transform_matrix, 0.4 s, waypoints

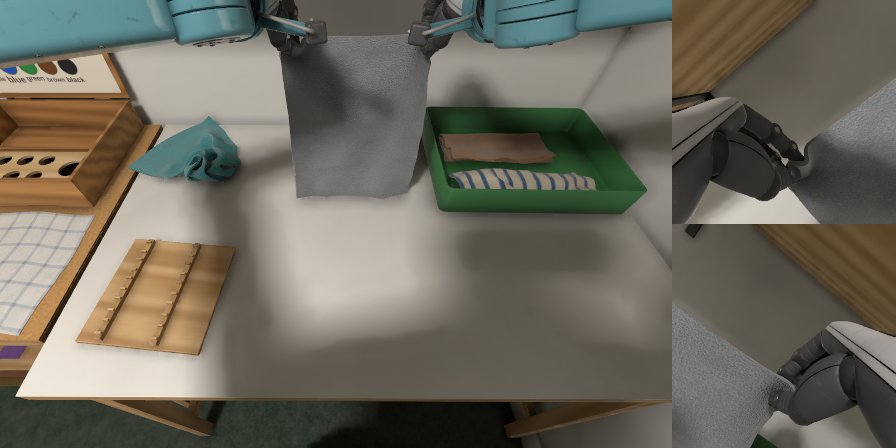R 660 -131 315, 50 10 -86, 87 -1 50, 0, tips 14 43 122, 19 56 125, 4 56 124. L 662 71 315, 49 -11 -86, -87 0 -50, 0, tips 15 -42 123, 26 -52 125, 4 -54 124. Base. Head 0 52. Camera 166 0 520, 62 0 -78, 0 -100 0
right matrix: -0.047 0.866 0.498 0.660 0.994 -0.007 0.105 -0.131 0.094 0.500 -0.861 0.315; gripper: 0.000; thumb: 0.014 0.043 0.122; index: 0.019 0.056 0.125; middle: 0.004 0.056 0.124
left matrix: -0.052 -0.867 0.495 0.662 -0.994 -0.003 -0.109 0.071 0.096 -0.498 -0.862 0.315; gripper: 0.000; thumb: 0.015 -0.042 0.123; index: 0.026 -0.052 0.125; middle: 0.004 -0.054 0.124
base: 0.000 0.000 0.000
head: 0.000 0.901

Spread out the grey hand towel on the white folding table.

right matrix: -0.046 0.866 0.498 0.654 0.994 -0.007 0.105 -0.131 0.094 0.501 -0.861 0.311; thumb: 0.018 0.063 0.113; index: 0.020 0.040 0.118; middle: 0.004 0.051 0.121
left matrix: -0.052 -0.867 0.495 0.656 -0.994 -0.003 -0.109 0.071 0.096 -0.498 -0.862 0.311; thumb: 0.018 -0.062 0.113; index: 0.020 -0.038 0.117; middle: 0.004 -0.048 0.121
head: 0.000 0.909
